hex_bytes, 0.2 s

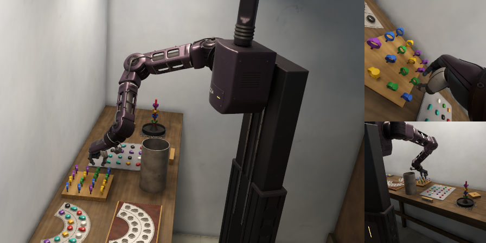R -244 815 1369, 1 98 21, -100 0 4, 12, tips 13 22 105, 13 57 105, 5 36 62, -8 34 56, -18 33 50. Base. Camera 1740, 4 41 91, 100 -10 0

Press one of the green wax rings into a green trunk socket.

7FE7F97FF800800800D76800800800800800800800800800800800800800800800800800800
